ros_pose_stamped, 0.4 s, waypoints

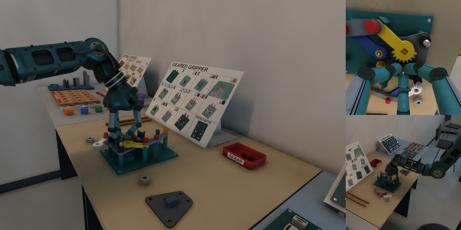R 514 82 63, 0 0 -100, -93 37 0, 6, tips 0 -12 151, 10 6 151, -9 5 151. Base. Camera 333 -452 318, 53 79 -31, 84 -53 7
pose: {position: {x: 0.5137, y: 0.0816, z: 0.0632}, orientation: {x: -0.561, y: 0.828, z: 0.000, w: 0.000}}
gripper: {position: 0.0064}
thumb: {thumb_x: 0.0000, thumb_y: -0.0123, thumb_z: 0.1512}
index: {index_x: 0.0098, index_y: 0.0056, index_z: 0.1513}
middle: {middle_x: -0.0095, middle_y: 0.0055, middle_z: 0.1512}
base: {forward: 0.0000, left: 0.0000, turn_left: 0.000}

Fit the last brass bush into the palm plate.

pose: {position: {x: 0.5138, y: 0.0816, z: 0.0622}, orientation: {x: -0.561, y: 0.828, z: 0.000, w: 0.000}}
gripper: {position: 0.0069}
thumb: {thumb_x: 0.0000, thumb_y: -0.0135, thumb_z: 0.1514}
index: {index_x: 0.0108, index_y: 0.0057, index_z: 0.1513}
middle: {middle_x: -0.0105, middle_y: 0.0055, middle_z: 0.1513}
base: {forward: 0.0001, left: 0.0000, turn_left: 0.001}
